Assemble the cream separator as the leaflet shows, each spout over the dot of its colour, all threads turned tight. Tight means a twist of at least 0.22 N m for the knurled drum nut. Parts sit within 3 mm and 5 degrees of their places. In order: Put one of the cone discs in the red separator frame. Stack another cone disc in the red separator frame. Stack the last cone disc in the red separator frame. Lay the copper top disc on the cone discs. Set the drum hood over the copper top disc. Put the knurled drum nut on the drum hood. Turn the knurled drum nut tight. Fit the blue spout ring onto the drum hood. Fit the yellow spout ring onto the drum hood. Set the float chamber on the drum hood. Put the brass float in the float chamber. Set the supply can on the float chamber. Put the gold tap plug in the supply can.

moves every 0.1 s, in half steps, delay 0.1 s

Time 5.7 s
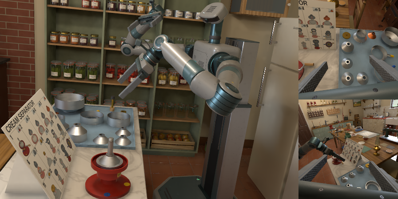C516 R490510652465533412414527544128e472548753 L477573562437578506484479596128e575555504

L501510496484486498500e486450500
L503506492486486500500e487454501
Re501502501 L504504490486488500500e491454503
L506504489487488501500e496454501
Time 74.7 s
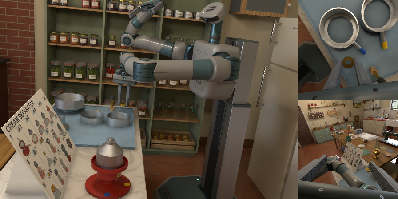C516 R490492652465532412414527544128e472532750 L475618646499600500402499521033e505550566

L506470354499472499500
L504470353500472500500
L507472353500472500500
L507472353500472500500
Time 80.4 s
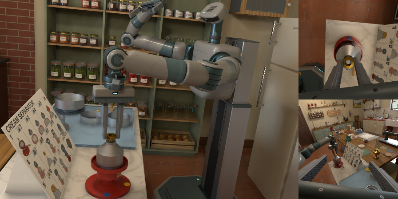C516 R490492652465533412414527544128e472532750 L479594481500600500401500488033e558538511

L501500501501648501500
L501500501499648501500
L501500501499650501500
L501500501500650500500
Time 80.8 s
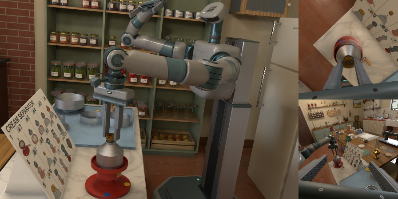C516 R490492652465533412414527544128e472532750 L479594481500600500423500564033e558538510

L500500503501650501500
L500500503501648501500
L500500503501648501500
L500500503501648501500
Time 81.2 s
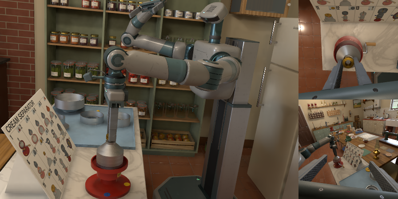C516 R490492652465533412414527544128e472532750 L479594481500600500494500600033e558538510

L500500503500650500500
L500500503500650500500
L500500503500650500500
L500500503500648500500
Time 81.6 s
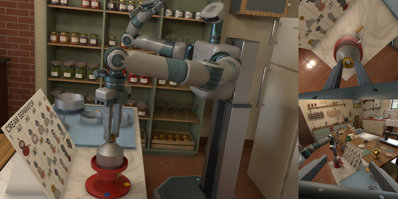C516 R490492652465533412414527544128e472532750 L479594480500600500561500579033e559538510

L501500504500648500500
L501500504500648500500e494496503
L501500504500650500500
L501500504501650499500
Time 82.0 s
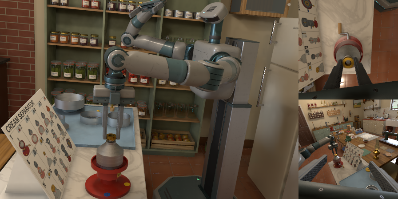C516 R490492652465533412414527544128e472532750 L479594480500600500599500511033e559538510

L501500504501650499500
L501500504500642500500
L501500504500604500500
L501500504500560500500
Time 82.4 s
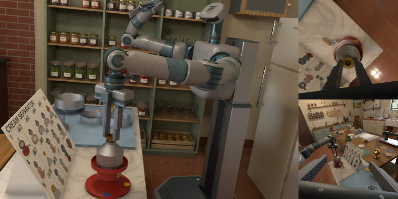C516 R490492652465533412414527544128e472532750 L479594480500600500573500431033e559538510

hold
hold
hold
hold
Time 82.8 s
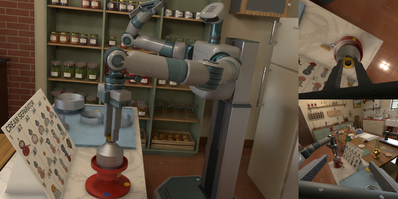C516 R490492652465533412414527544128e472532750 L479594480500600500565500424033e559538510

L503496503
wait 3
L503498503500500500511
hold
hold
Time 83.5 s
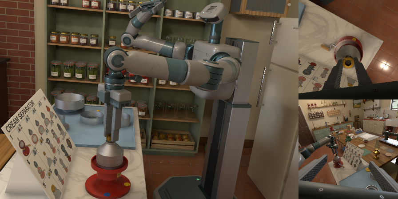C516 R490492652465533412414527544128e472532750 L479594480500600500565500424044e559538510

L500496503
L500496503500482500500
L501498504500442500500
L501498504500400500500
L503500503500372500500
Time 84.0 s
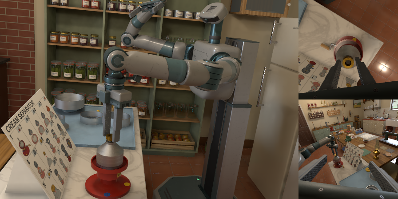C516 R490492652465533412414527544128e472532750 L479594480500600500571500430044e559538510

L503498503500358500500
L503498503500354500500
L503496503500354500500
L503496503500354500500
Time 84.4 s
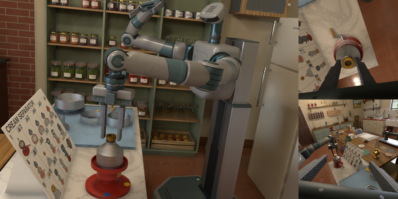C516 R490492652465533412414527544128e472532750 L479594480500600500600500505044e559538510

L501496504500354500500
L501496504500354500500
L500496503500354500500
L501496501500354500500e490496504
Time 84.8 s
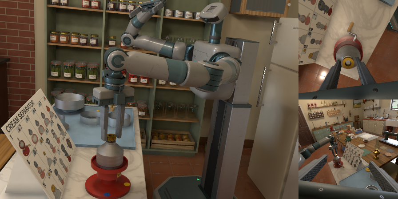C516 R490492652465533412414527544128e472532750 L479594481500600500566500575044e559539510

L501496501500352500500
L503496503500352500500
L503496503500352500500
L503498503500354500500
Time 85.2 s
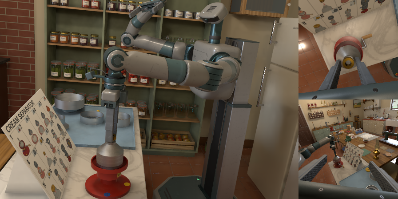C516 R490492652465533412414527544128e472532750 L479594481500600500491500600044e559538510

L503498503500354500500
L503496503500354500500
L503496503500354500500
L503496503500354500500
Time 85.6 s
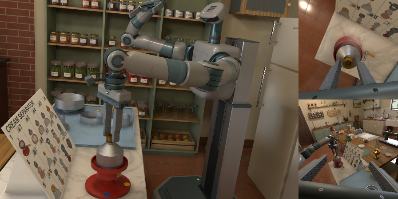C516 R490492652465533412414527544128e472532750 L479594481500600500422500562044e559539510

L501496504499354499500
L500496503499352499500
L500496503500352500500e487494504
L501496501500352500500
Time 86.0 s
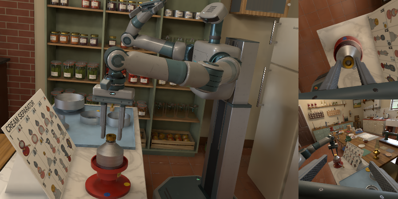C516 R490492652465533412414527544128e472532750 L479594481500600500401500487044e558539510

L503496503500354500500
L503496503500354500500
L503496503500370500500
L503496503500412500500
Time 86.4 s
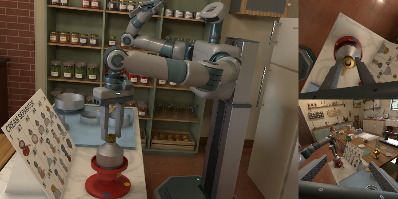C516 R490492652465533412414527544128e472532750 L479594480500600500441500419044e558539510

L503496503500454500500
hold
L501496504500494500460
L501498504500498500460
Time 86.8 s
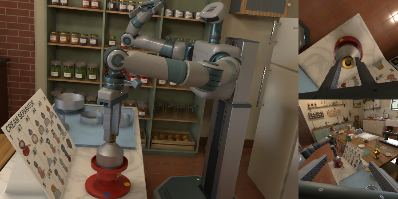C516 R490492652465533412414527544128e472532750 L479594480500600500466500406043e558539510

L500498503500500500490
L500498503500500500490
L501498504500518500490
L501498504500558500500
L501498504500600500500
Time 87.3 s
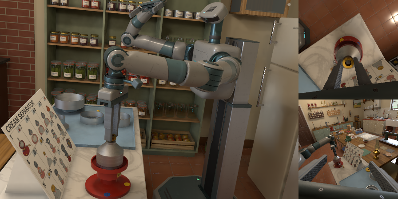C516 R490492652465533412414527544128e472532750 L479594480500600500463500407033e558539510

L503498503500630500500
L501498504500642500500
L501498504500646500500
L501498504500646500500
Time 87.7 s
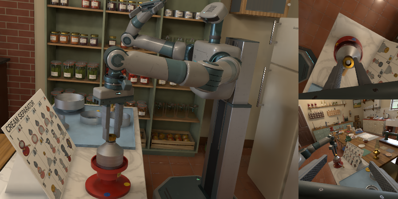C516 R490492652465533412414527544128e472532750 L479594480500600500413500451033e558539510

L501498504500646500500
L501498504500646500500
L501498504500648500500
L501498504500648500500
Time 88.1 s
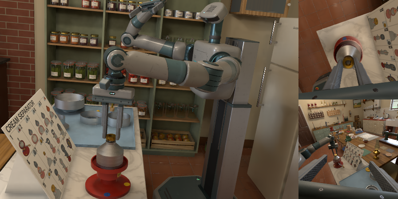C516 R490492652465533412414527544128e472532750 L479594480500600500404500529033e558539510

L501498504500648500500
L501498504500648500500
L501498504500648500500
L503498503500646500500e491494503
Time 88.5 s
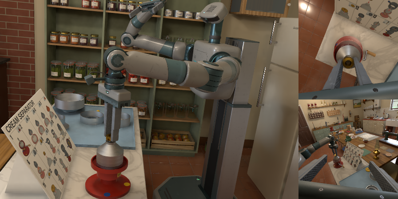C516 R490492652465533412414527544128e472532750 L479594480500600500455500589033e558539510

L503498503500646500500
L503498503500646500500
L503498503500648500500
L501498504500648500500
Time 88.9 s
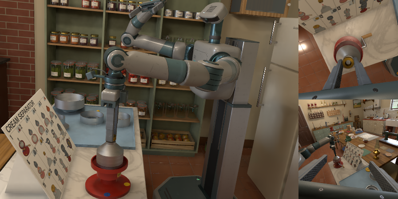C516 R490492652465533412414527544128e472532750 L479594481500600500533500594033e559538510

L501498504500648500500
L501498504500646500500
L501498504500646500500
L501498504500648500500
